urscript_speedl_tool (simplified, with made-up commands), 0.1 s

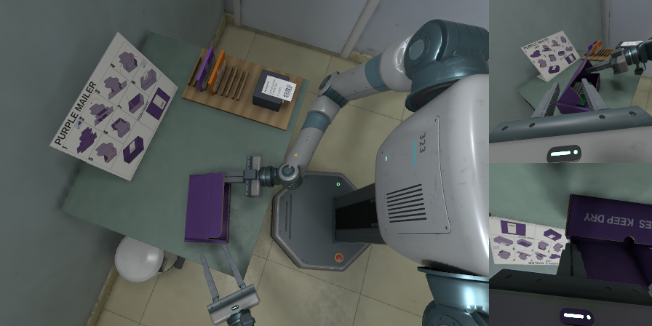R -107 954 190, -95 32 5, -6 -2 -100, 2. L -90 846 -53, -41 29 86, 91 12 39, 56. Base. Camera 1055, -1 97 25, 100 1 0

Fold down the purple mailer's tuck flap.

right: speedl(in_tool([0.000, 0.000, 0.000, 0.00, 0.00, 0.00]), a=5)
right: rq_move(255)
left: speedl(in_tool([0.135, -0.089, 0.080, -0.93, -0.10, 0.65]), a=5)
left: rq_move(144)
set_base([0.000, 0.000, 0.00])
